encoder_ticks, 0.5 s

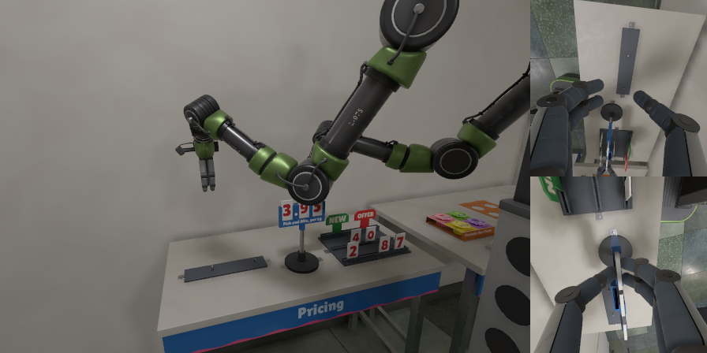R joints -58 31 75 -28 -83 -130, 438 265 1000, -7 -1 -100, -99 -9 7, 2, tips 0 -10 145, 12 9 147, -12 9 147. L joints 58 24 102 31 -97 140, 413 641 1090, 0 0 -100, 100 9 0, 38, tips 0 28 146, 12 -27 147, -12 -27 147. Torso joints 733. Base. Camera -411 597 1337, 95 -16 -27, -18 -98 -3
1390,2400,2898,1728,1108,574,2,0,-10,145,12,9,147,-12,9,147,2704,2319,3205,2400,943,3636,38,0,28,146,12,-27,147,-12,-27,147,733,0,0,2048

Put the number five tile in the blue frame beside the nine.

1400,2384,2968,1728,1071,541,12,0,-14,145,12,15,147,-12,14,146,2704,2319,3207,2400,942,3636,38,0,28,146,12,-28,147,-12,-27,147,733,0,0,2048
